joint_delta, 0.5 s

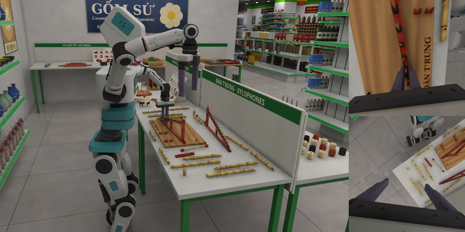R joints -17 138 27 69 -46 106 -145, 418 -431 448, 0 1 -100, 50 87 1, 128. L joints 100 72 -120 129 78 -71 168, 327 294 40, 1 -1 -100, -95 -33 -1, 13. Torso joints 383. Base. Camera 292 -1678 739, 5 95 -31, 100 -5 2

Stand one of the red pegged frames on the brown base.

R500501501498501502499500 L500497503502501494505511 T499 B500500500
